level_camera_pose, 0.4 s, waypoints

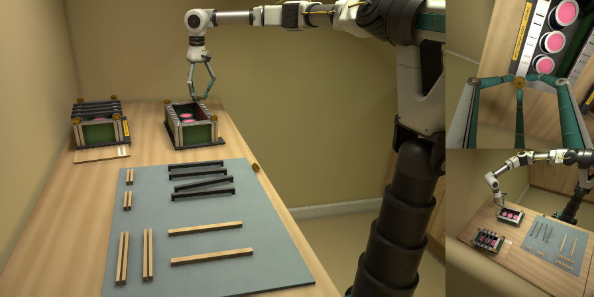R -96 415 1306, 0 100 0, -100 0 -7, 32, tips 0 -23 199, 20 11 199, -20 11 199. Base. Camera 521, 0 44 90, 100 -1 0
R476604577500600500400500493032t500500500i500500500m500500500 B500500500

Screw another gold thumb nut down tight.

R476604577500600500404500472035t500499501i501501500
